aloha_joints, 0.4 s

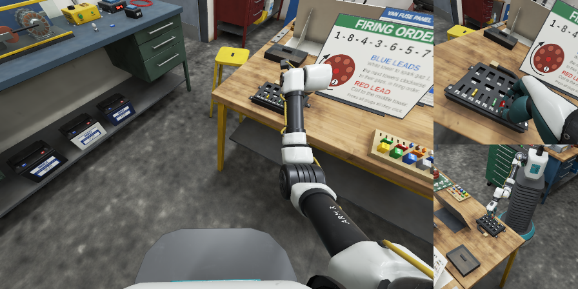R joints 48 8 75 -3 -80 36, 675 -309 59, 16 22 -96, 82 -57 0, 6, tips 15 32 124, 15 63 125, 7 44 66, -10 41 59, -21 41 53. Torso joints 301. Base. Camera 103 -4 530, 59 -1 -81, -1 -100 0
[0.836, 0.133, 1.317, -0.044, -1.401, 0.636, 0.06, 0.015, 0.032, 0.124, 0.015, 0.063, 0.125, 0.007, 0.044, 0.066, -0.010, 0.041, 0.059, -0.021, 0.041, 0.053, 0.301, 0.000, 0.000, 0.000]

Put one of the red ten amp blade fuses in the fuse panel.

[0.905, 0.079, 1.251, -0.154, -1.434, 0.604, 0.00, 0.016, 0.038, 0.123, 0.016, 0.058, 0.124, 0.007, 0.044, 0.066, -0.010, 0.041, 0.060, -0.021, 0.041, 0.053, 0.301, 0.000, 0.000, 0.000]
